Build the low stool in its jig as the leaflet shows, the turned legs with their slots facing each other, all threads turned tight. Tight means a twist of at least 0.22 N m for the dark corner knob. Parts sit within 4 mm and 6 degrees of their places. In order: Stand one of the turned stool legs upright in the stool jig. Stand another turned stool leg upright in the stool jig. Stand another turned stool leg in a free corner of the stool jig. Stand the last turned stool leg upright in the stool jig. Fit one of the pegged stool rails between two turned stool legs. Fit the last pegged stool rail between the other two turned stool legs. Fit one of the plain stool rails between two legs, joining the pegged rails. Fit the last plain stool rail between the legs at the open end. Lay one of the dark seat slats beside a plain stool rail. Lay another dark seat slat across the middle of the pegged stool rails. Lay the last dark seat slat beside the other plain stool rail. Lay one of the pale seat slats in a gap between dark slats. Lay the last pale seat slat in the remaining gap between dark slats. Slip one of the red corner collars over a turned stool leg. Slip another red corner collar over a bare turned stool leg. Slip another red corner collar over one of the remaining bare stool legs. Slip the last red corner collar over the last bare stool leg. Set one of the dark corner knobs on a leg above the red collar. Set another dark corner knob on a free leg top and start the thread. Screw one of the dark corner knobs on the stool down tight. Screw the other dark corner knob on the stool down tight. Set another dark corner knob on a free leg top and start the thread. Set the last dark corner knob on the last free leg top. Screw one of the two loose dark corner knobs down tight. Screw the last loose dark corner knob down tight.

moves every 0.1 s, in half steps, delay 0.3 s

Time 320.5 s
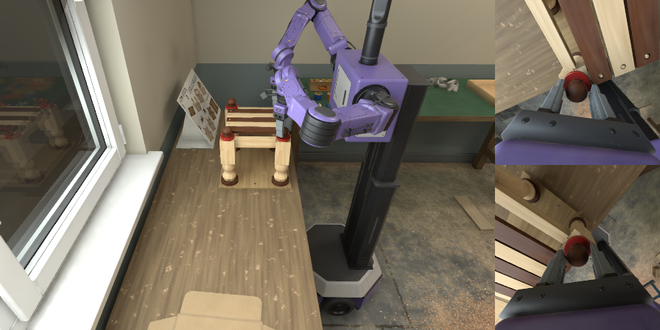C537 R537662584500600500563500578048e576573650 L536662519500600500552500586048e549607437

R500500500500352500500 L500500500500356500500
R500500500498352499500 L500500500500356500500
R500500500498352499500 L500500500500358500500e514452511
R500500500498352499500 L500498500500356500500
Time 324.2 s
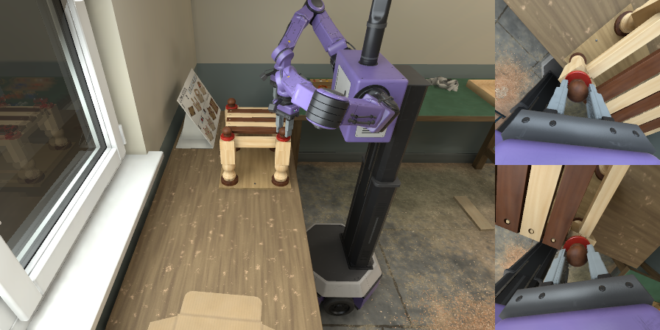C537 R537662584500600500451500587037e575577652 L536662519500600500443500582037e552596438

R501500498500642500500 L500500500501638498500
R500500500500642500500 L500500500500638500500e490550497
R500500500500644500500 L500500500500638500500
R500500500500640500500 L500500500500634500500
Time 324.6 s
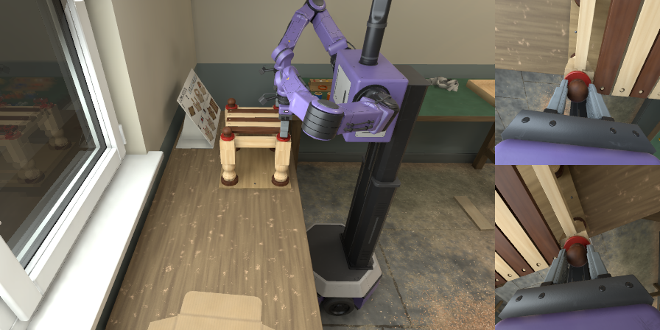C537 R537662584500600500532500595037e576575651 L536662519500600500520500598037e550603437

R500500500500606500500 L500500500500602500500
R500500500500560500500 Le496522502
L500500500500524500500
hold
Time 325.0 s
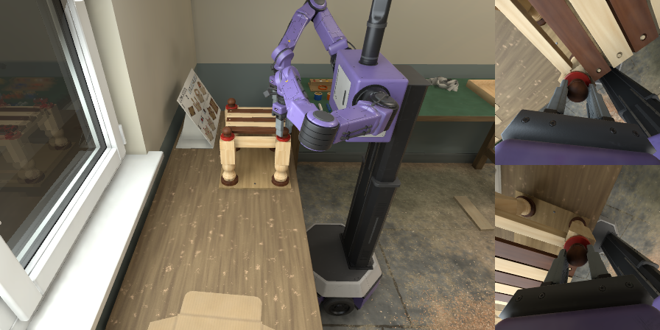C537 R537662584500600500591500541037e576573650 L536662519500600500584500554037e548611436

hold
hold
R498500499500494500500 L502500501500494500500
R498500499500486500500 L502500501500484500500
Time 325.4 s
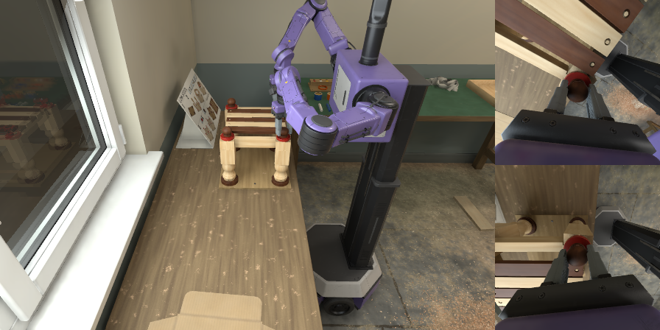C537 R537662584500600500599500517037e577572649 L536662519500600500595500532037e548614436

R498500499500484500500 L502500501500484500500
R500500500 L500500500
hold
hold
hold
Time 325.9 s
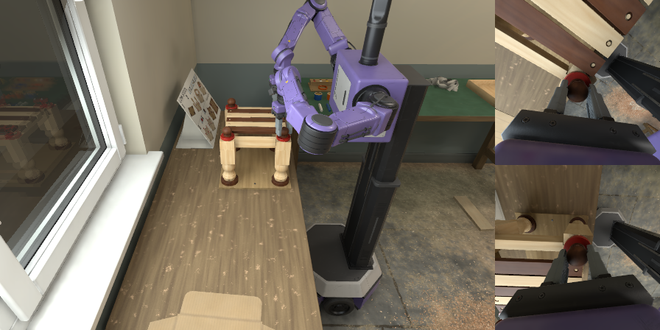C537 R537662584500600500597500522037e576572649 L536662519500600500593500538037e548613437

R500500500500500500515 L500500500500500500515
hold
R500498500 L500498500
hold
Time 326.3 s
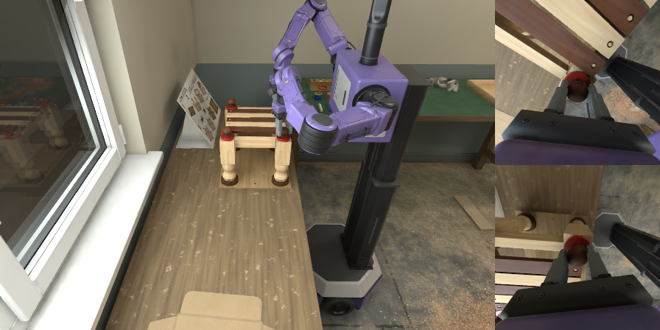C537 R537662584500600500597500524038e576573649 L536662519500600500592500539037e548613437

hold
hold
R500492500 L500492500
R500480500 L500480500
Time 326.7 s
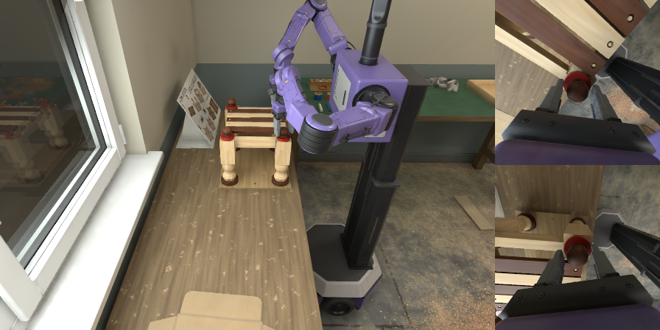C537 R537662584500600500597500524052e577573649 L536662519500600500592500539052e548613437

R500458500 L500458500
R500434500e523496512 L500434500
R501416498e523506521 L502416501
R503408499e515516525 L502408501
R502418501e507522523 L502416501
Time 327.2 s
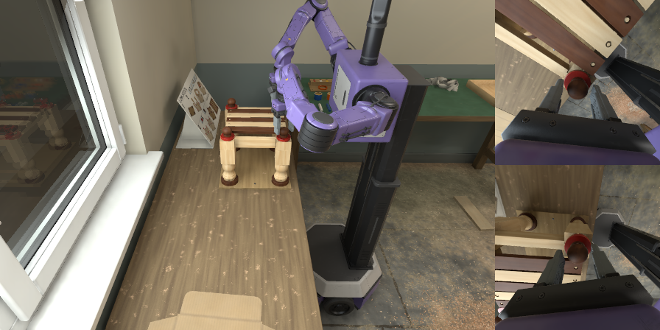C537 R537659584500600500597500524052e578572650 L536659519500600500592500539052e548611437

R499434502e502516515 L500434500
R500458500 L500458500
R500478500 L498478499
hold
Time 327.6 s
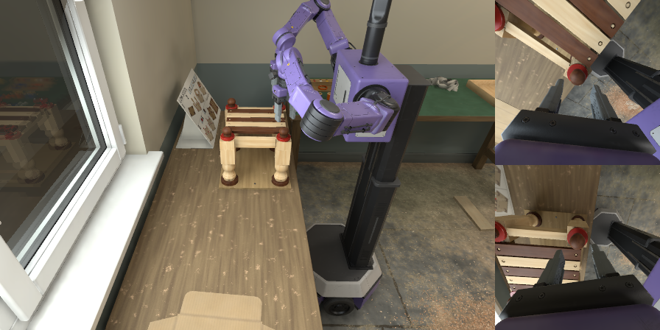C537 R537645584499600500597501524052e581574654 L536645519500600500592500539052e550602437

hold
hold
R500500500
hold
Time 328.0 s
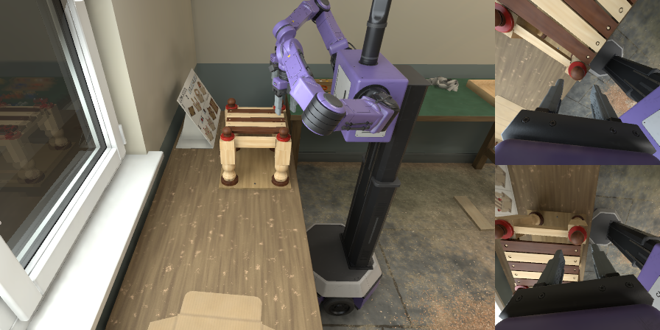C537 R537639584500600500597500524052e582575655 L536639519500600500592500539052e550599438

hold
hold
hold
hold
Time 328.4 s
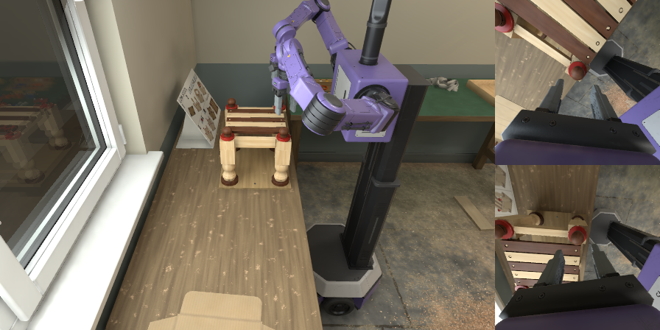C537 R537639584500600500597500524052e582575654 L536639519500600500592500539052e550599438

hold
hold
hold
hold
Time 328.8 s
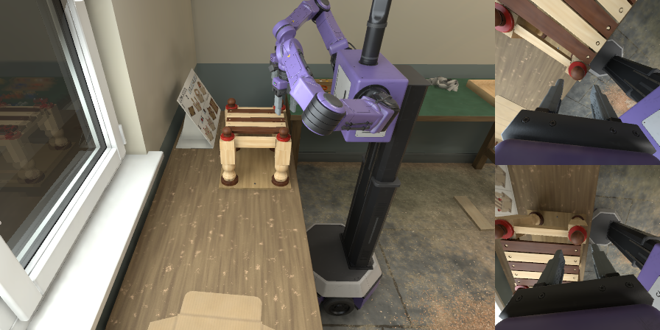C537 R537639584500600500597500524052e581575654 L536639519500600500592500539052e550599438

done
